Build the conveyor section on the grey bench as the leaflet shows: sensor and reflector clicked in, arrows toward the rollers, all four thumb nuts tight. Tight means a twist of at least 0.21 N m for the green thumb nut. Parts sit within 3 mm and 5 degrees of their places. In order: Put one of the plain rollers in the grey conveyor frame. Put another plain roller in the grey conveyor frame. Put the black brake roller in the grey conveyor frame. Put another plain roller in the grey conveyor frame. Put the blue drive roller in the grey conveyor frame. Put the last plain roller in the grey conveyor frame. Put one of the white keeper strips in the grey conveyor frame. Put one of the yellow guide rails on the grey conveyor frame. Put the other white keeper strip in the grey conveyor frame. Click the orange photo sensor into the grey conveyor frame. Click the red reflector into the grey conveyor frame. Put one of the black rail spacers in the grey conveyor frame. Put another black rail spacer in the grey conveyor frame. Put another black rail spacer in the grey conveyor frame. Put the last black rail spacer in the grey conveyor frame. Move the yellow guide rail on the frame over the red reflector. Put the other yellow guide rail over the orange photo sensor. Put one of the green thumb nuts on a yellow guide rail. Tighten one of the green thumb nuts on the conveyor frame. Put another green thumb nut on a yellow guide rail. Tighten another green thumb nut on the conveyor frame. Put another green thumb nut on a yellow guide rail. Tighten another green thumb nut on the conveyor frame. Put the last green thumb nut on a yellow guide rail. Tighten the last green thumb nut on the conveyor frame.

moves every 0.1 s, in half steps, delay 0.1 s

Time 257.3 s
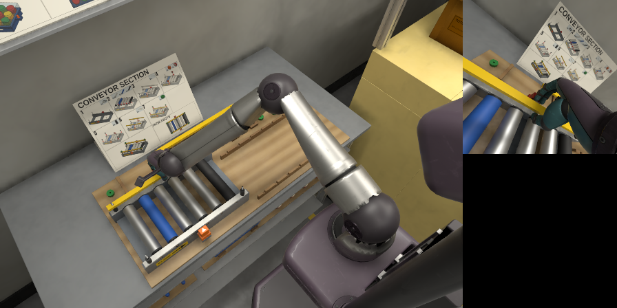C556 R437752398498600502439497580026t515526624i524567625m507567625r490540566l479539560e527650394

R506456507
R511464518t501501500i500499500
R519480544502498501500
R529494571
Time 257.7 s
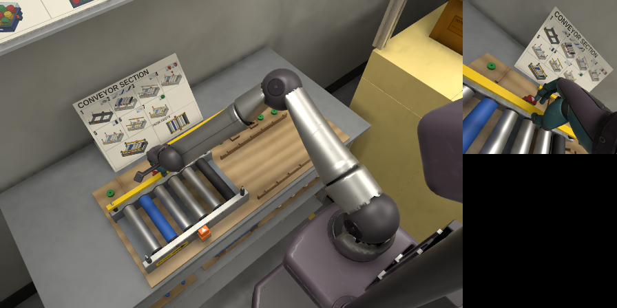C556 R437747400498600502439497579026t515526624i524567625m507567625r490540566l479539560e529647394

R539508597e547514532
R545518613501500503500e550518534
R548526621e552524535
R549528624501498503500e547528532
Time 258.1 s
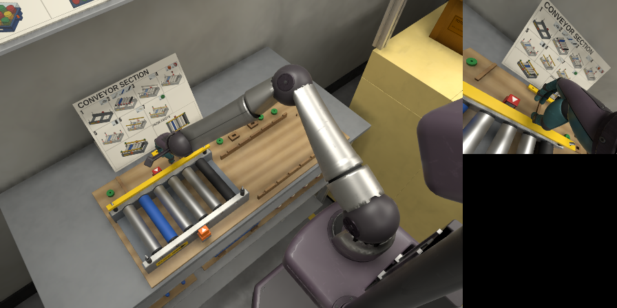C556 R443748415498600503439496579025t515527624i524567625m507567625r490540566l479539560e536647398

R550532626e545534532
R550534626i500499500e539540529
R550534626i499500500e537542526
R551536624502500501500e533548524
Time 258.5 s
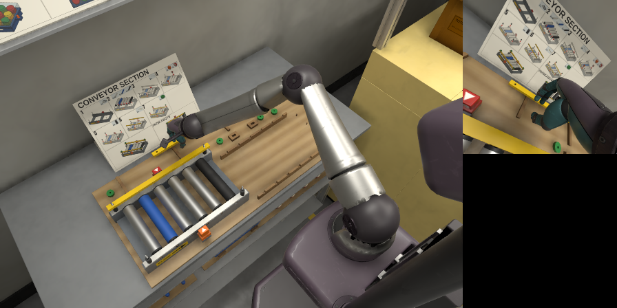C556 R450753435497600503438496579025t515527624i524566625m507567625r490540566l479539560e543652403

R549538624
R549540619504498502500i500499500
R542542605t500504499i500497499m499498499l500500499
R537540587t500499500i501500500m499500500l501500500
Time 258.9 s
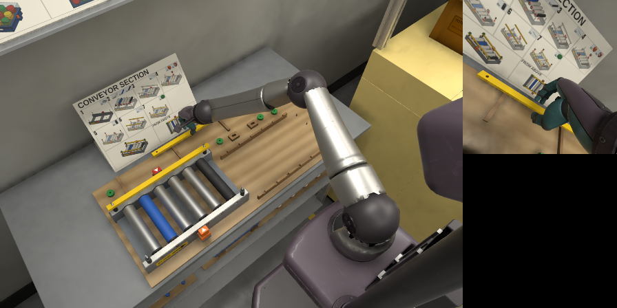C556 R457760454497600504438495578025t515527624i523566625m507567625r490540566l479539560e548660407

R524538557t500504499i500498499m500498499l500500499
R514534531t500507498i500497499m500496499r500500497l500500498
R508524512t501512497i499494498m500494498l501500497
Rr500500497
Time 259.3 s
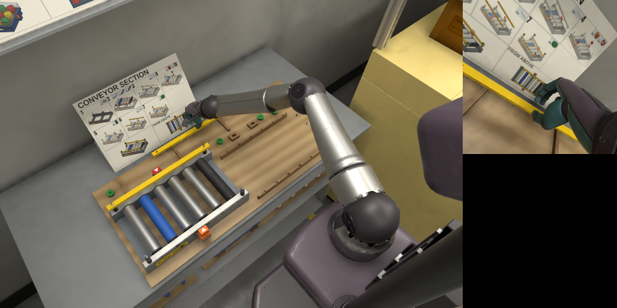C556 R461766464497600504437494578015t516533623i523563624m506564624r490540564l478539558e550668408

Rt499493502i501504501m500503501r500500502l500500502
Ri501506502m500505502r500500502l500500502
Rr500500502
Rt500496501r500500501l500500501
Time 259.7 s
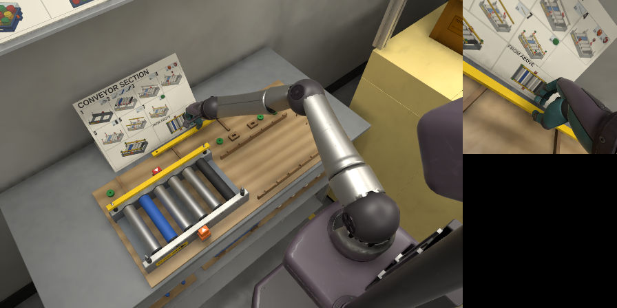C556 R461767464497600505438494578020t515530624i524565625m506565625r490540565l479539559e549669408

Rr500500501
hold
R501498498
R499498497
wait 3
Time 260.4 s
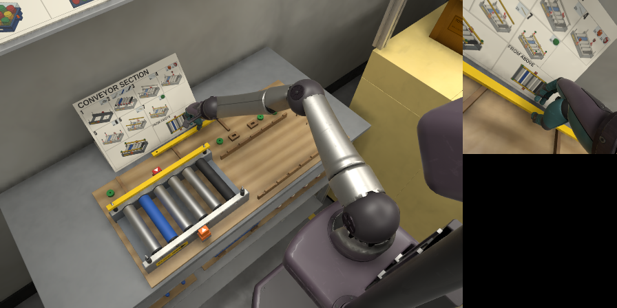C556 R461767464497600505438494578023t515527624i524566625m506566625r490540566l478539559e549669408

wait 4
R501510498
R501522498499500502500
R501530498
R501530498
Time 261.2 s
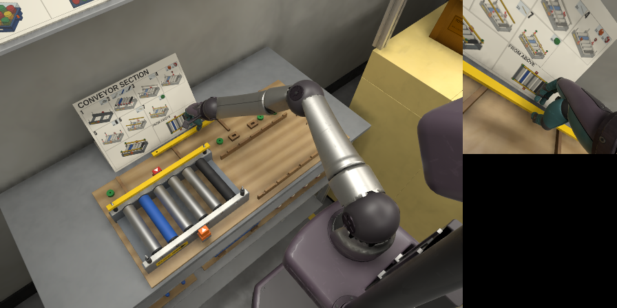C556 R461768464496600505438494578023t515527624i524566625m506566625r490540566l478539559e549670408

R503520499
hold
hold
Rt500505500i500495500m500496500
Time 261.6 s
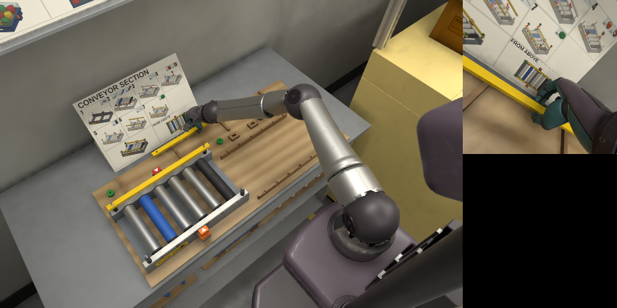C556 R461773464496600504438494578023t515527624i524566625m506566625r490540566l478539559e548673408

hold
Rt500505500i500495500m500495500
Rt500502500m500495500
Ri500499500m501500500
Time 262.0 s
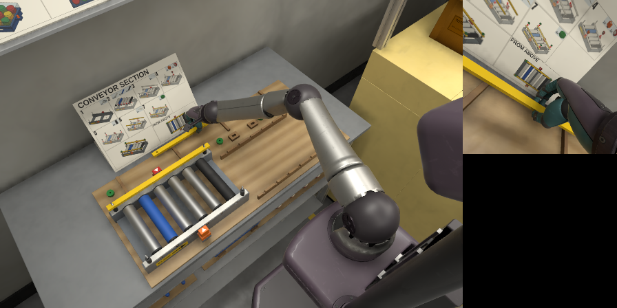C556 R461773464496600504438494578016t515531625i524562626m506562625r490540566l478539559e548673408

Rt501510497i499495498m500497498r500500499l501500499
Rt502518494i498491497m499493496r500500497l501500497
Rt502523491i498489496m499490495
R501498498r500500497l501500497
Ri498488496m500490496r500500497l501500498
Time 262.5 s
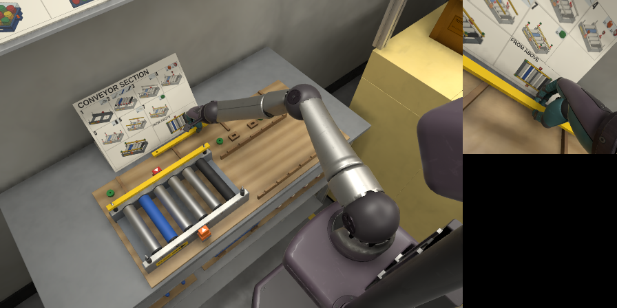C556 R461773464496600504438494578013t515533624i524561625m506561625r490540563l479539557e548673408

Rt502521492l500500498
Rr500500497l500500498
hold
Rr500501497l500501498
hold
R503494499
R501480498r500501499l500501498
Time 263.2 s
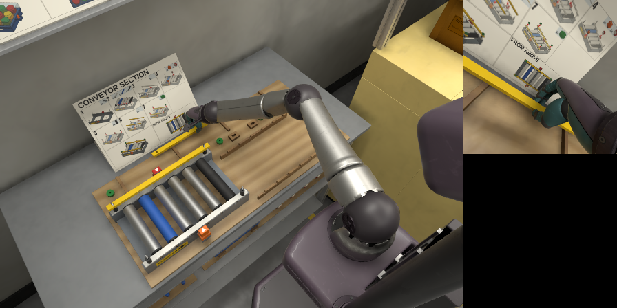C556 R461773464496600504438494578013t515533624i523561625m507561625r490540558l479540553e548673408

R502462496
R502440492
R504420482r499501499l500501500
R507404457
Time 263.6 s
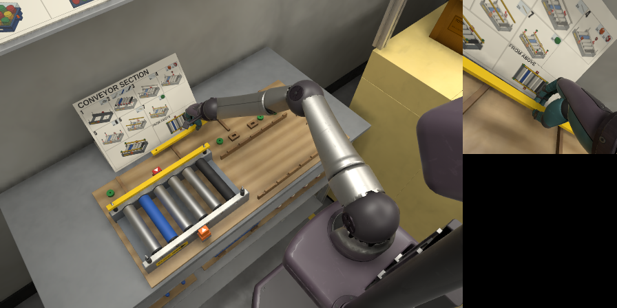C556 R461767464496600505438494578013t515533624i523561625m507561625r490541557l478541551e549670408

R508398429e531404494
R511406404
R513418385
R514432372
